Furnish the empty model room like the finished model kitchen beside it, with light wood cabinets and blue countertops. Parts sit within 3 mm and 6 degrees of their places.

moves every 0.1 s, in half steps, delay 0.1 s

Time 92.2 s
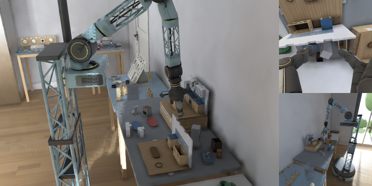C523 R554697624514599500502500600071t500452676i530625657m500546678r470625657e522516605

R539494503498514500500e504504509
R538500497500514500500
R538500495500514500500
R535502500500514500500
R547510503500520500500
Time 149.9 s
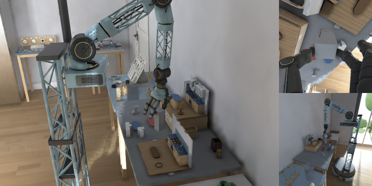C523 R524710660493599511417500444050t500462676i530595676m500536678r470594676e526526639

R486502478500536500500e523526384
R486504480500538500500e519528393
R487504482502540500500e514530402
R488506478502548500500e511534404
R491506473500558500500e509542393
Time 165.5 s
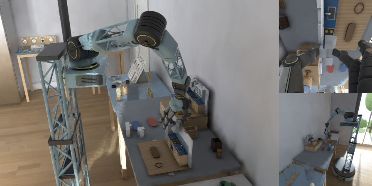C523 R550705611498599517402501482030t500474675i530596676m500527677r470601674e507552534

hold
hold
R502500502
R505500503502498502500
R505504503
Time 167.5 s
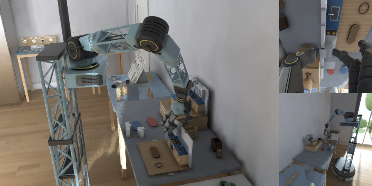C523 R552711611498598517402501482030t500474675i530596676m500527677r470601674e509558534

R500508502
hold
R500502500
R500500500500502500500
hold
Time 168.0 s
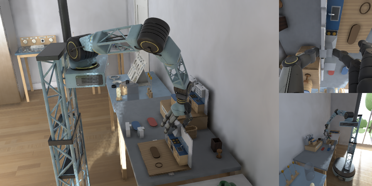C523 R552713612498598517402501482030t500474675i530596676m500527677r470601674e510559534

R500500500
Rt500507498i500499500m500488496
Rt500502499m500496499
R500498500t500499500i500501500m500501500
Ri500501500
R500496500t500499500
Rt500499500m500501500
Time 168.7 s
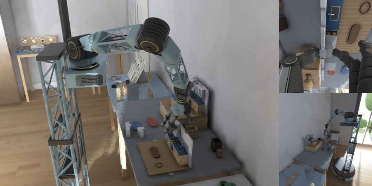C523 R552713612498598517402501482033t500472675i530597676m500529678r470601674e510559534

R498496500t500497500m500503500
Rt500491500i500509495m500507500r500508495
R500498500t500490500i500516491m500508500r500514491
Ri500520487m500505500r500514491
Ri500518487r500514490
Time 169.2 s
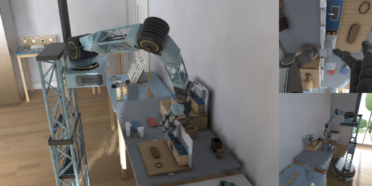C523 R552712612498598517402501482048t500464675i530608670m500536678r470610669e510558534

Rr500511491
Ri500508493r500508493
R500496500t500498500m500502500r500505496
R498482502500498500500i500503497
R496468503500494500500r500504496
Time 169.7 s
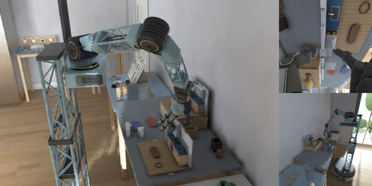C523 R552711612498598517402501482053t500461675i530623658m500537678r470622660e509558534

R488458510500480500500
R477454520500462502500
R465456531500446502500
R460458538500436500500e499488504
R459460540500432500500e504490509
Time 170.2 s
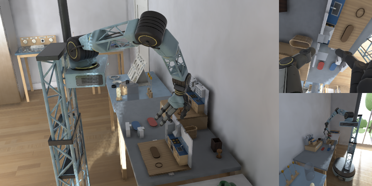C523 R547701616493598516411501454055t500460675i530624657m500538678r470624657e507552534

R458462538498432502500e509488515
R458464538498432502500e514488522
R459468540500434502500e514488522
R457472541500434502500e517490523
R457476541500432500500e522496531
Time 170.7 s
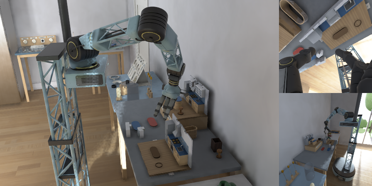C523 R536691626485598509454501411055t500460675i530624657m500538678r470625657e509548539

R457484541500432500500
R459492540500432502500
R458500538498432502500
R456508539498434500500
R455516541500434500500e538514550
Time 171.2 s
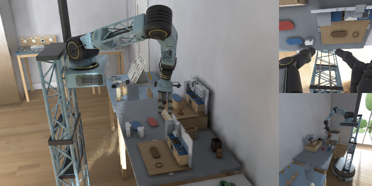C523 R525689636482598498514500401055t500460675i530624657m500538678r470625657e516548548

R457522541500434500500e540524552
R456530539500432500500e543530559
R456538539500432500500e545532569
R454546539500434500500e546538573
R454552539500434500500e545546579
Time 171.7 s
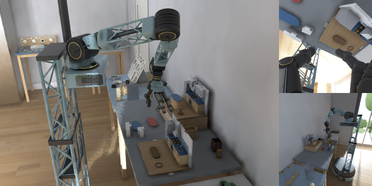C523 R513696646487598488568500427055t500460675i530624657m500538678r470625657e527553563

R456558539500432500500e546548581
R456562539500432500500e542556586
R456566539500434500500e539556590
R454568539500434500500e534562597
R454570539500434498500e531562600
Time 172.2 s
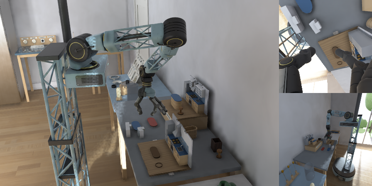C523 R502712656495598483598501479055t500460675i530624657m500538678r470625657e539566584

R456572537500434498500e524566599
R461570532500444500500e516566587
R470564524500458500500
R484552513502476500500
R495538505
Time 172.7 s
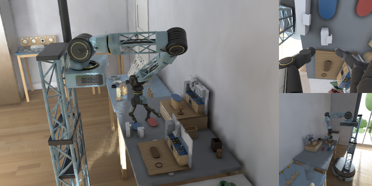C523 R493730664504598483596501528055t500460675i530624657m500538678r470625657e544583608

R500520500
hold
hold
hold
R502516500
R506534501500498498500e500532502
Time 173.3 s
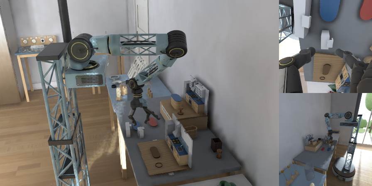C523 R493734664505599484596500529055t500460675i530624657m500538678r470625657e545587610

R504548501
R504550501
R502542500500500500500
R500532500
R500516500
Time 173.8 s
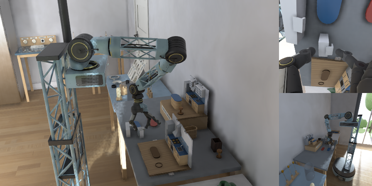C523 R494744664505598483595500530055t500460675i530624657m500538678r470625657e544596612

R500506500
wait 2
Rt500503500m500497500
Rt500504500m500496500
Rm500496500
Rt500504500m500496500
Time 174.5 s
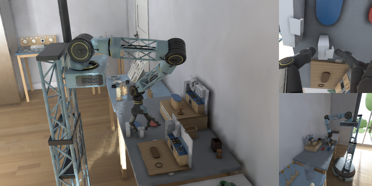C523 R494747664505598483595500530052t500461675i530624657m500536678r470625657e544598612

Rt500504500m500496500
Rt500504500m500496500
Rt500504500m500496500
Rt500504500m500496500
Rt500504500m500496500
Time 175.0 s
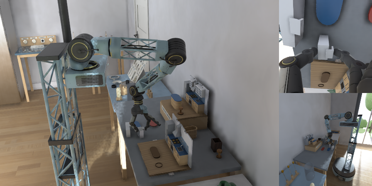C523 R494747664505598483595500530039t500467675i530624657m500530678r470625657e544598612

Rt500501500m500498500
Rt500504499i500497503m500492498r500496504
Rt500508498i500494505m500486496r500493506
R500498500t500509497i500493506m500484495r500493506
R500496500t500511497i500492506m500484495r500492506
R500490500i500492506r500492506e500496490
R500484498i500492506r500492506
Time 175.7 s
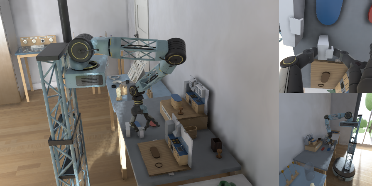C523 R494746664505598483595500530036t500469675i530618662m500528678r470617663e544597612

R500474498i500492505r500492505
R500464500i500492505r500492505
R500460502i500492505r500492505
R498468500i500492505r500492505
R498478498i500492504r500493504
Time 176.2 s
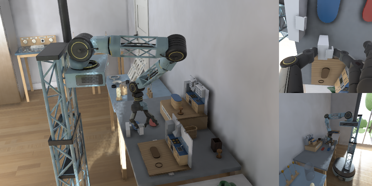C523 R494739664506598484595500530036t500469675i530606670m500528678r470605671e545591611

Ri500492504r500496502
hold
Ri500496502r500498501
hold
R503492495
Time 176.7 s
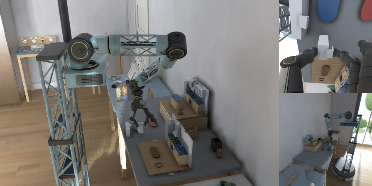C523 R493737664505598483595500530036t500469675i530595676m500528678r470598675e545589611

R510480488
R520464478500502500500e498458466
R529448468e494442448
R537432457500504500500
R543420449500504500500
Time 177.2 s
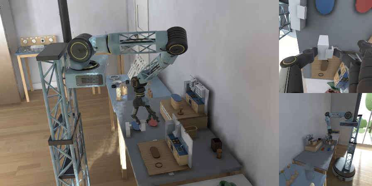C523 R498728659505598484596500529036t500469675i530595676m500528678r470598676e544581605

R548414442500504502500e471382430
R553414437500504502500e461382424
R559422432500506500500e456390425
R562432428498506500500e451400432
R569448424498506500500e450416430
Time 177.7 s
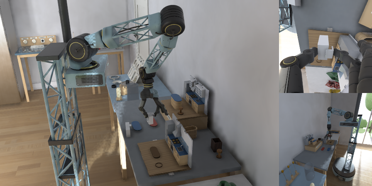C523 R511707643504599484597500525036t500469675i530595676m500528678r470598676e536553586

R576464419500506500500
R585482423500506500500
R596496437500506500500e475478462
R597508464e492502479
R586514490e506516497
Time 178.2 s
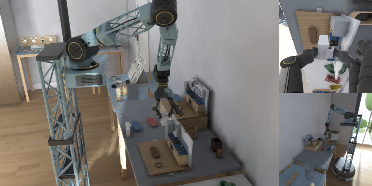C523 R533701625503599484598500520036t500469675i530595676m500528678r470598676e525537572

R568516506
R549512511
R528508507
R511504502
R504500499500500500500
